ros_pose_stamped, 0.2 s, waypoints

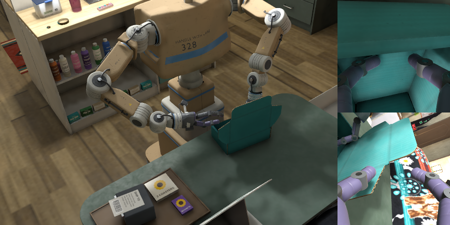R 471 -201 213, 42 90 -14, 46 -8 88, 46, tips 0 -32 146, 0 31 147. L 455 -8 24, 22 -33 -92, 97 -3 24, 36, tips 0 27 146, 0 -26 146. Base. Camera 1356 -911 1196, -67 38 -64, 55 83 -9
right_pose: {position: {x: 0.4710, y: -0.2010, z: 0.2127}, orientation: {x: -0.329, y: -0.679, z: -0.657, w: 0.011}}
right_gripper: {position: 0.0465}
right_thumb: {thumb_x: 0.0000, thumb_y: -0.0321, thumb_z: 0.1457}
right_index: {index_x: 0.0000, index_y: 0.0309, index_z: 0.1466}
left_pose: {position: {x: 0.4553, y: -0.0080, z: 0.0240}, orientation: {x: 0.717, y: 0.667, z: -0.033, w: 0.199}}
left_gripper: {position: 0.0364}
left_thumb: {thumb_x: 0.0000, thumb_y: 0.0274, thumb_z: 0.1459}
left_index: {index_x: 0.0000, index_y: -0.0256, index_z: 0.1459}
base: {forward: 0.0000, left: 0.0000, turn_left: 0.000}

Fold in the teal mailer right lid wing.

right_pose: {position: {x: 0.4880, y: -0.1669, z: 0.2100}, orientation: {x: -0.332, y: -0.680, z: -0.654, w: 0.012}}
right_gripper: {position: 0.0463}
right_thumb: {thumb_x: 0.0000, thumb_y: -0.0323, thumb_z: 0.1457}
right_index: {index_x: 0.0000, index_y: 0.0312, index_z: 0.1466}
left_pose: {position: {x: 0.4523, y: -0.0074, z: 0.0135}, orientation: {x: 0.717, y: 0.668, z: -0.031, w: 0.198}}
left_gripper: {position: 0.0673}
left_index: {index_x: 0.0000, index_y: -0.0566, index_z: 0.1489}
